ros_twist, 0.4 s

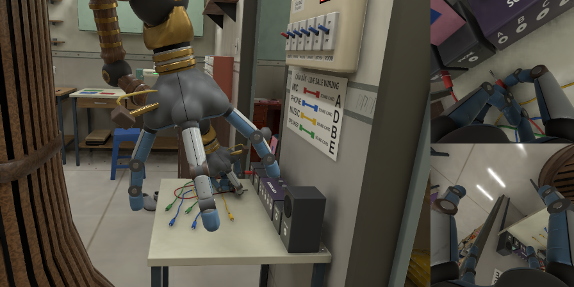R 398 -459 1048, 25 0 -97, 1 100 0, 195, tips 0 -110 179, 109 0 179, 0 109 179, -109 0 179. L 559 111 785, 51 2 -86, 22 -97 11, 22, tips 0 21 163, -26 0 110, 0 -21 162, 15 0 140. Base. Camera 356 -945 1248, 11 96 -26, 99 -10 4

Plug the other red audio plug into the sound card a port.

right_twist: {linear: {x: 0.000, y: 0.000, z: 0.000}, angular: {x: 0.00, y: 0.00, z: 0.00}}
right_gripper: {position: 0.195}
right_thumb: {thumb_x: 0.000, thumb_y: 0.000, thumb_z: 0.000}
right_index: {index_x: 0.000, index_y: 0.000, index_z: 0.000}
right_middle: {middle_x: 0.000, middle_y: 0.000, middle_z: 0.000}
right_ring: {ring_x: 0.000, ring_y: 0.000, ring_z: 0.000}
left_twist: {linear: {x: 0.000, y: 0.000, z: 0.000}, angular: {x: -0.01, y: -0.01, z: 0.00}}
left_gripper: {position: 0.000}
left_thumb: {thumb_x: 0.000, thumb_y: -0.022, thumb_z: 0.014}
left_index: {index_x: 0.000, index_y: 0.000, index_z: 0.000}
left_middle: {middle_x: 0.001, middle_y: 0.038, middle_z: -0.022}
left_ring: {ring_x: 0.001, ring_y: 0.000, ring_z: -0.003}
cmd_vel: {linear: {x: 0.000, y: 0.000}, angular: {z: 0.000}}
